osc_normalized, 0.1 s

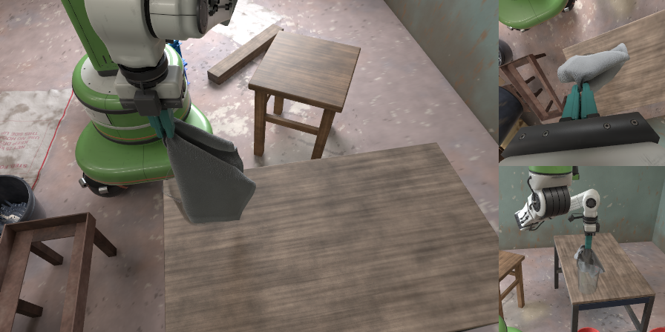R 527 191 289, 0 0 -100, 15 99 0, 7. Camera 934 279 723, -56 9 -82, 17 99 0

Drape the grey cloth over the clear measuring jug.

[-0.015, -0.042, -0.091, 0.000, 0.000, 0.000, 0.88]
